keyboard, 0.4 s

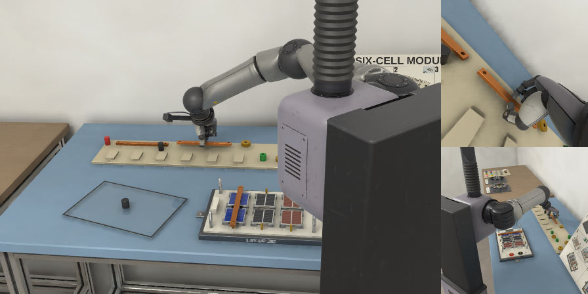R -76 677 1364, 0 100 0, 22 0 97, 3, tips 15 26 90, 16 47 92, 5 38 53, -9 35 47. Base. Camera 694, -2 45 89, 100 5 0

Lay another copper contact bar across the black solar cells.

> d15 r65 s36 e9 x3
